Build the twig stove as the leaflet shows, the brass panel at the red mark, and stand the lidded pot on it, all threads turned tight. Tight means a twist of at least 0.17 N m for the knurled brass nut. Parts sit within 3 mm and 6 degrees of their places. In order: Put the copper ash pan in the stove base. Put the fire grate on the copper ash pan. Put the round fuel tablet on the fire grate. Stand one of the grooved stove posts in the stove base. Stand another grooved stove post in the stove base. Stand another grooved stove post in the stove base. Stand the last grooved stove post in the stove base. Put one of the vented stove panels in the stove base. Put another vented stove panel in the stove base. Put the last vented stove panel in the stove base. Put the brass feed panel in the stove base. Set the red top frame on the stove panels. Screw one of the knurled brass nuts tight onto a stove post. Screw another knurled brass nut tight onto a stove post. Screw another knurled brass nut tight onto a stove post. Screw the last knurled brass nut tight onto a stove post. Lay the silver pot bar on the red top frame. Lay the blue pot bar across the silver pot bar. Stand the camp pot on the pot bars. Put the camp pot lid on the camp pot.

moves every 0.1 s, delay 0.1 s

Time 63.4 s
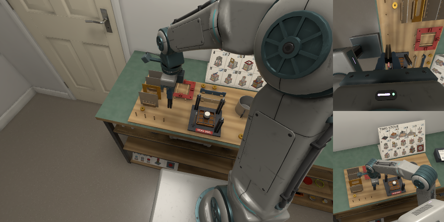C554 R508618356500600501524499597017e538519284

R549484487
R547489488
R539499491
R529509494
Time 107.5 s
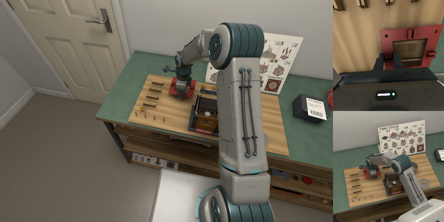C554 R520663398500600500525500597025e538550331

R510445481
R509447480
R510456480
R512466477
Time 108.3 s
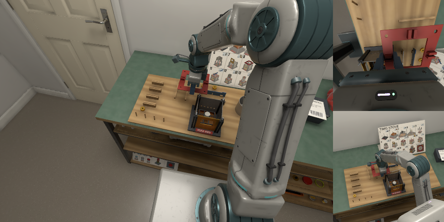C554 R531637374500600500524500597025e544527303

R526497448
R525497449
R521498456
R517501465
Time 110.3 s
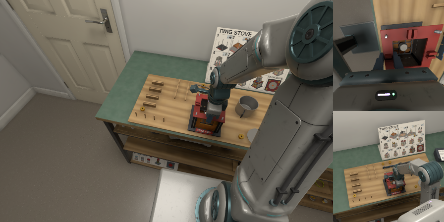C554 R544646347500600500524500597025e547521290

hold
hold
R500501500500500500512
hold
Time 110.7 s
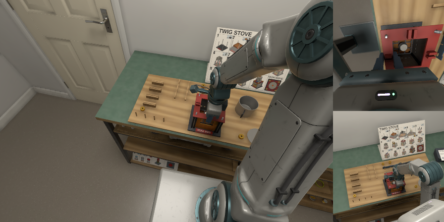C554 R544646347500600500524499597038e547521290

hold
hold
R500498500
R500490500
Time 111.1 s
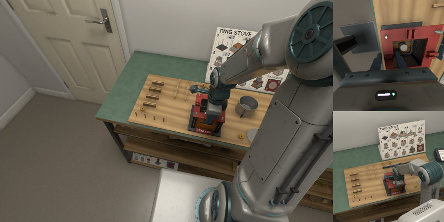C554 R544646347500600501524499597037e547521289

R500480500500500500503
R503476499500499500500
R508478498500497500500
R522487495500491500500
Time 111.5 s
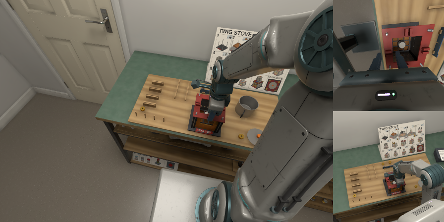C554 R546637347500600501523499597040e546519282

R536495492500485500500
R548502489500480500500
R552507488500478500500
R549519488500480500500
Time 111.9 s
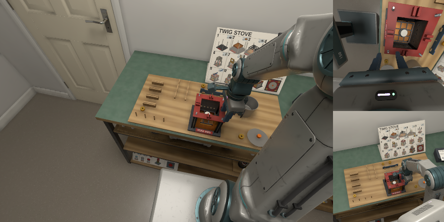C554 R564637342500600501496499600040e549519280

R542532489500482500500
R537542491500484499500
R533544493500486499500
R527540494500488499500
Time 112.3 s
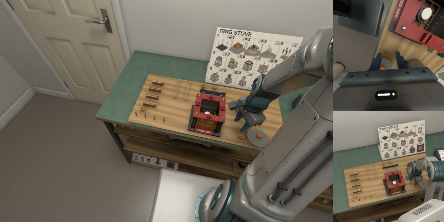C554 R580653338500600500473499596040e561523290

R521534495500491500500
R513526496500495500500
R506518498500498499500
R501509500
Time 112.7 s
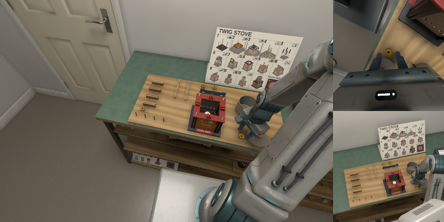C554 R586665337500600500465500594040e569529298

hold
hold
hold
R500506500
R500512500
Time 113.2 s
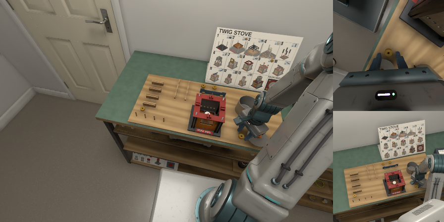C554 R586666337501600500464500593040e570530300

R500513500
R500510500
R500507499
R500505500500500500493
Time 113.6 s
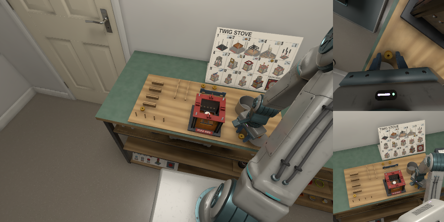C554 R586671337500600500465500593040e572533303

hold
hold
R500500500500500500493
hold
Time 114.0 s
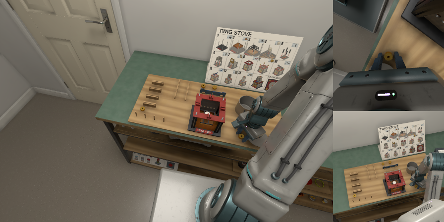C554 R586672337500600500465500593026e572533304

R500500500500500500493
hold
R500500500500500500493
R500498500
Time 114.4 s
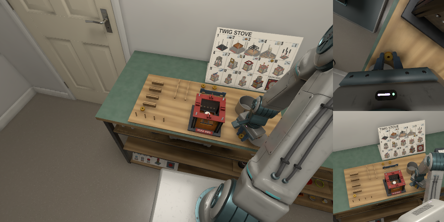C554 R586672337501600500464500593024e572533304

R500490500
R498480500500498500504
R491469502501493500500e483483477
R483461504500486500500
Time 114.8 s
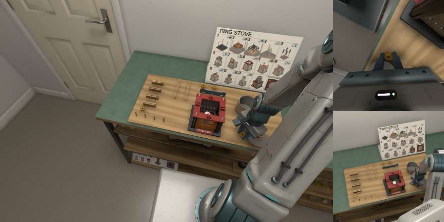C554 R585664337501600501461500592024e568529298

R476456505500481500500
R474455506500479500500
R473456506500478501500
R473458507499478501500
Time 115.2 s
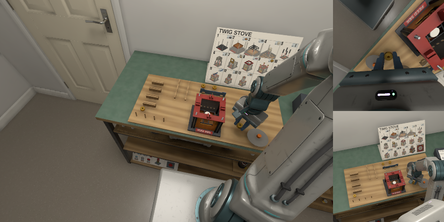C554 R574645340501600501435500576024e557521284

R471467507499477501500
R470478508500476500500
R472489507500477500500
R476496506500480500500
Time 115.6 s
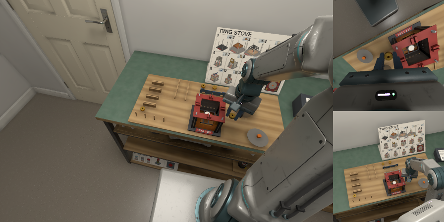C554 R562635343501600500414501551024e551518278

R484503504500487501500
R492508502500494501500
R498507500
hold
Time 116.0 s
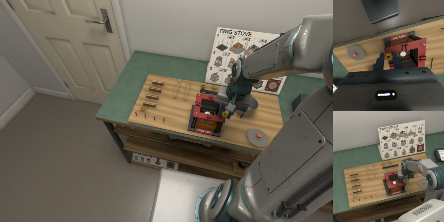C554 R558637344500600500408500539024e551519279

hold
R500500500
R500501500500500500490
R500504500
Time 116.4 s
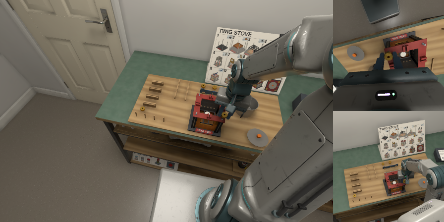C554 R558637344500600500408500540023e551519280

R500507500
R500508501
R500507500
R500507500
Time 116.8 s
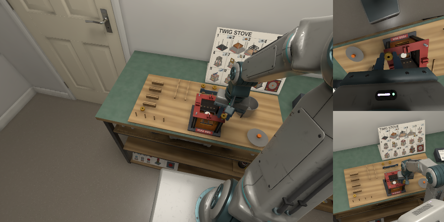C554 R558640344500600500408500540023e552519282

R500506500500504500500
R501504500500523500500
R500502500500544500500
R500502500500556500500
